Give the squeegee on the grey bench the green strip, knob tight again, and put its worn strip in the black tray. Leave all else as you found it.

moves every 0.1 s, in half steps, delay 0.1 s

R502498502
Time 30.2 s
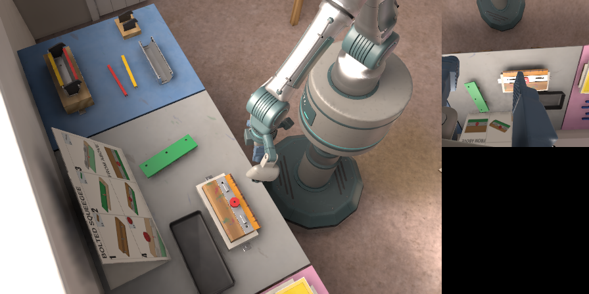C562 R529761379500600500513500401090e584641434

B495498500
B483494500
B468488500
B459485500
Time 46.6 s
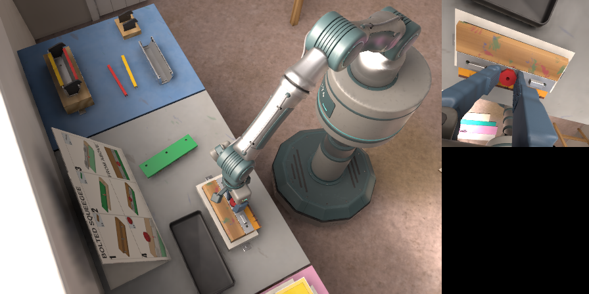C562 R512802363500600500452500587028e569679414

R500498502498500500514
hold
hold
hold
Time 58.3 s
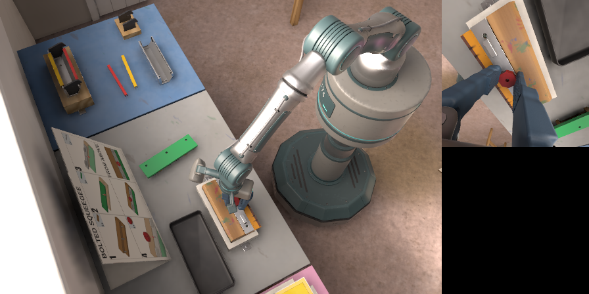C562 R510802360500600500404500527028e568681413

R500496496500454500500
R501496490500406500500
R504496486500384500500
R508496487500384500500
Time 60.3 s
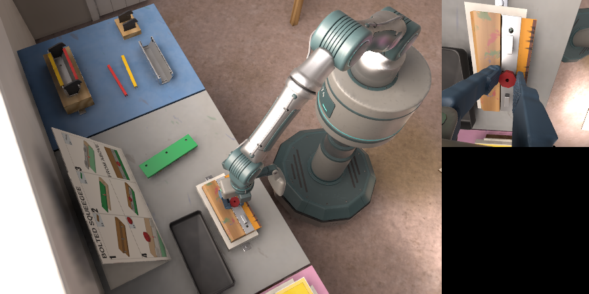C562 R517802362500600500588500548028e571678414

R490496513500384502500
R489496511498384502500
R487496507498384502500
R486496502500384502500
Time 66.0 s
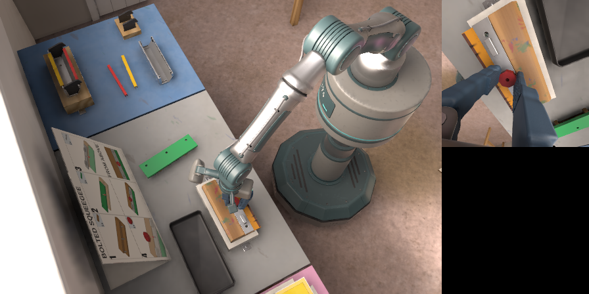C562 R510802360500600500400500505028e568682413

R506496487500384500500
R509496489500384500500
R511496491500384502500
R513496493500384502500
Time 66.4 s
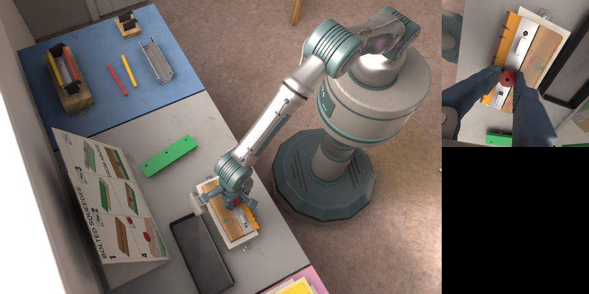C562 R511802357500600500430500429028e568683412

R515496496500384500500
R516496498500384500500
R518496502500384500500
R517496506500384500500
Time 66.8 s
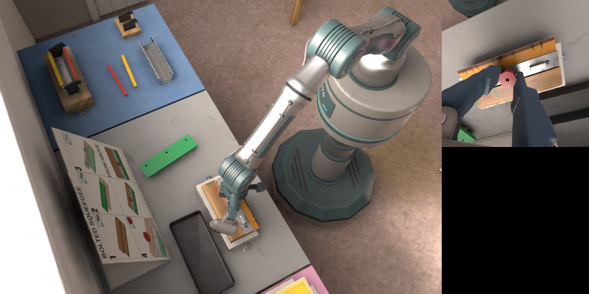C562 R514802356500600499506499400028e570681411

R515496508500384500500
R515496512500384500500
R513496514500384500500
R508496515500382500500
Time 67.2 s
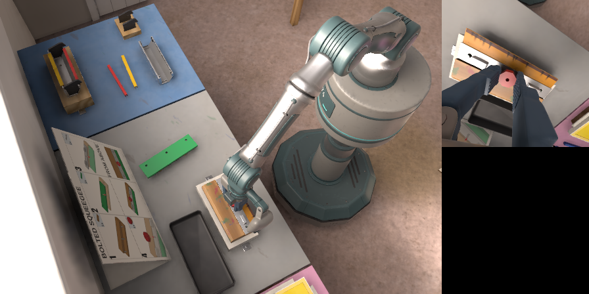C562 R516802357500600500579500438028e571679412

R506496517500382500500
R502496516500384500500
R500496518500384500500
R496496516500384502500
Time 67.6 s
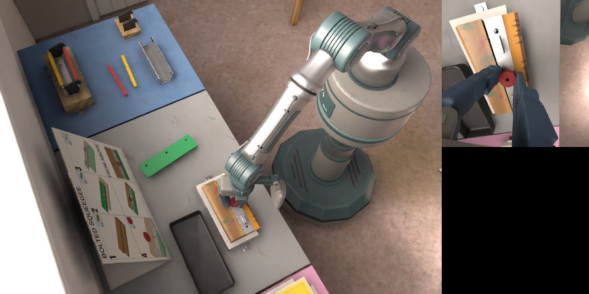C562 R517802360500600500598500518028e571678413

R494496515500384502500
R490496513500384500500
R489496511500384500500
R487496509498384500500
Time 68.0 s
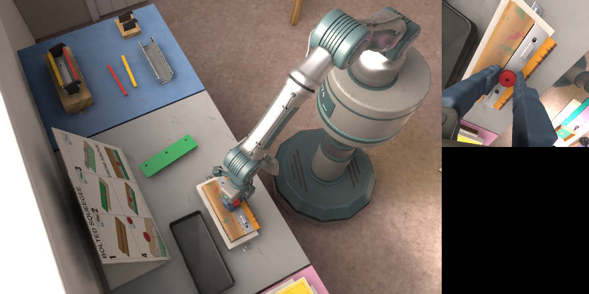C562 R515801363500600500552500586028e570678414

R487496505498384502500
R488496501498384502500
R488496499500392502500
R492496499498430502500
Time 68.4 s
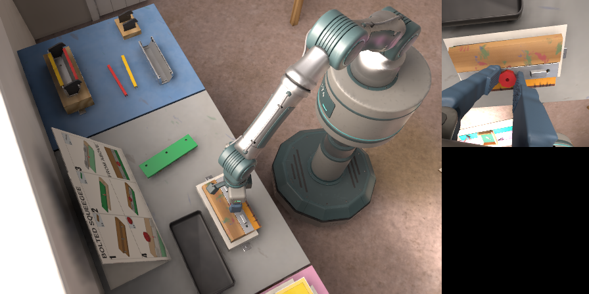C562 R512801363500600500471500596028e569679415

hold
hold
R502496502498500500500
hold
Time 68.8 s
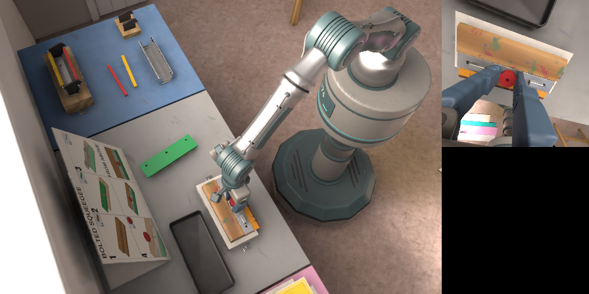C562 R511801363500600500452500588028e568679415

hold
R502496502498500500514
hold
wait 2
R504496502500504500500
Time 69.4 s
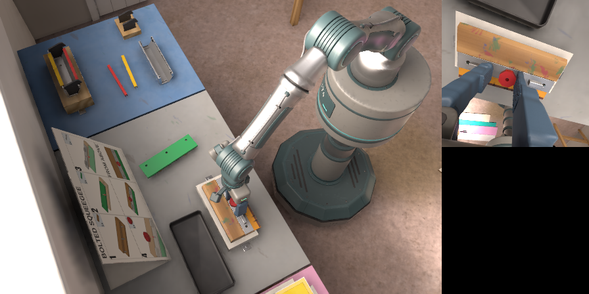C562 R511801363500600499452500588042e568679415

R503496508500524500500
R504492515500548500500
R513490514500580500500
R519488506500604500500
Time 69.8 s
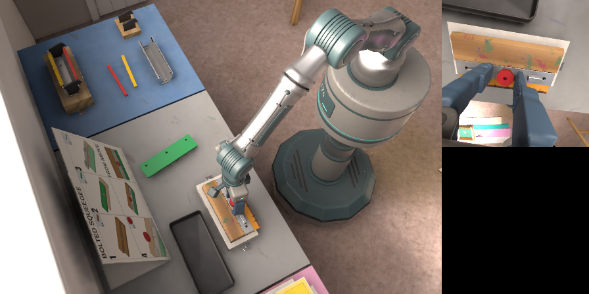C562 R512800365500600500483500599042e569677416

R522492501500614500500
R521494496498616500500
R519498492498616498500
R518496488500616498500
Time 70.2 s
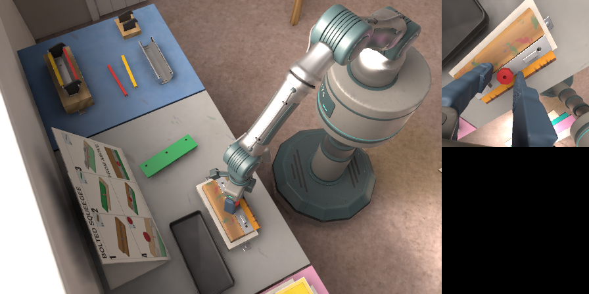C562 R516800364500600499562501579042e571675415

R514496485500616498500
R512498483500616500500
R508498483500616500500
R502498482498616500500
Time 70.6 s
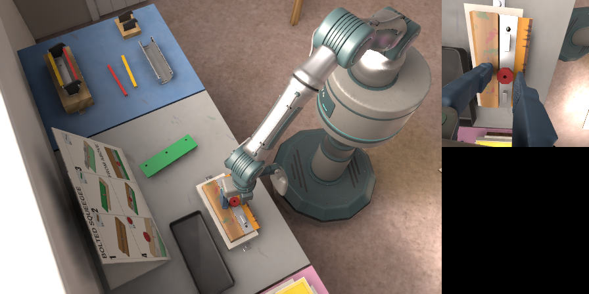C562 R518800360500600500600500506042e572677413

R496496481498616500500
R494496483498616500500
R492496485498616500500
R487498488498616500500
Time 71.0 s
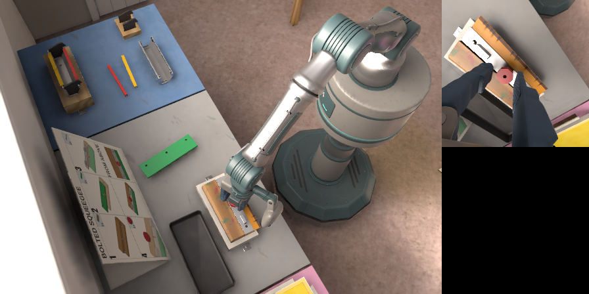C562 R517800356500600500571500430042e572679411

R483496492500616500500
R482496496500616500500
R482496500498616500500
R481498506498616500500
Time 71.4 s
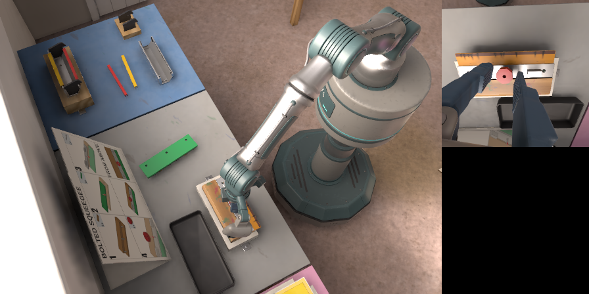C562 R513800354500600500495500400042e570682411

R483496510500616500500
R484496512500616500500
R486496515500616502500
R488498519500616502500
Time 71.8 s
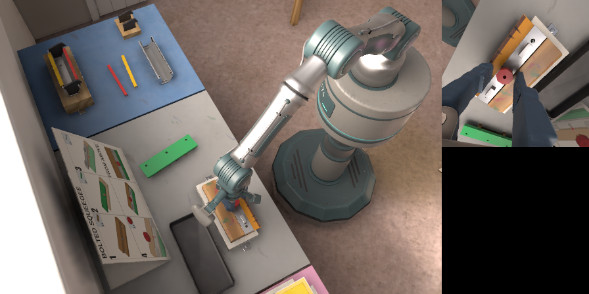C562 R509800357500600500422500438042e568683412

R493500521500616500500
R497504522500612500500
R504506517500594500500
R509504513500568500500
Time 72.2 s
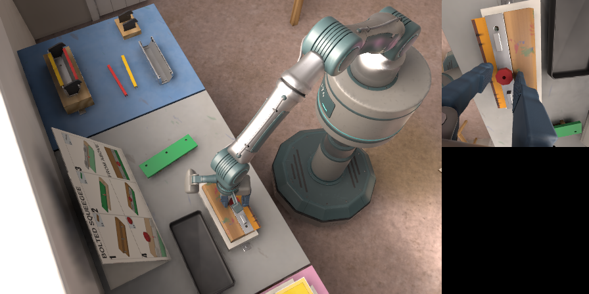C562 R508801360500600500401500511042e567682414

R509500507500536500500
R508498503500512500460
R506498501500502500460
R504498502500500500460
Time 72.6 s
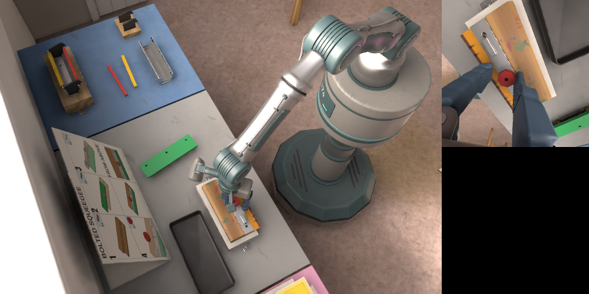C562 R510801361500600499404500528036e568681414

R502496502500498500464
hold
hold
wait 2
R500496496500454500500
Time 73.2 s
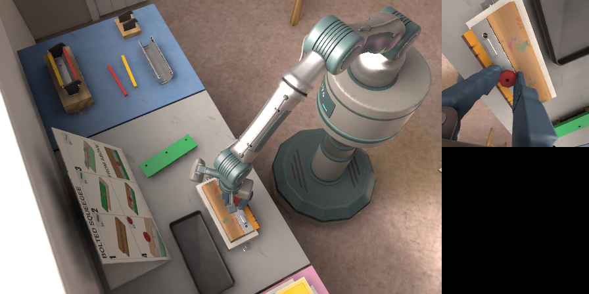C562 R510801361500600500404500527028e568681414

R501496490500406500500
R504496486500384500500
R506496487500384500500
R509496489500384500500
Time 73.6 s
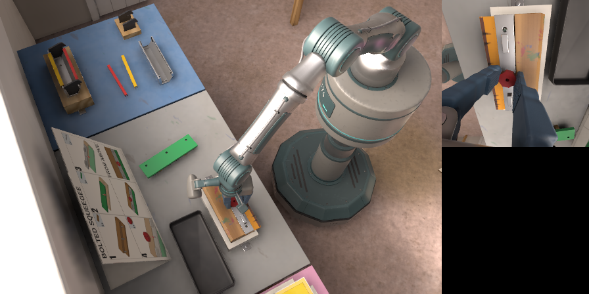C562 R510801358500600500407500464028e568683412

R511496489500384502500
R513496493500384502500
R515496496500384500500
R516496500500384500500
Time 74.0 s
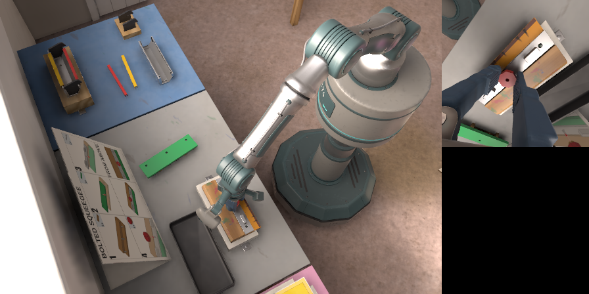C562 R512801356500600500464500407028e569682411

R516496502500382500500
R515496506500382500500
R515496508500384500500
R513496512500384500500
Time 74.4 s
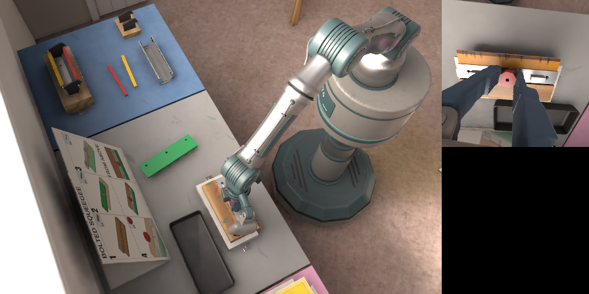C562 R515801356500600499547499412028e570680412

R513496514500384502500
R510496515500384502500
R506496517500384500500
R502496518502384500500
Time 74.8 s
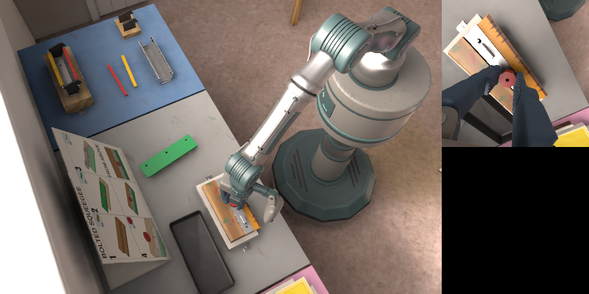C562 R517801359499600499597500476028e571678413

R498496518500384500500
R496496516500384500500
R492496515500384500500
R490496513500384502500
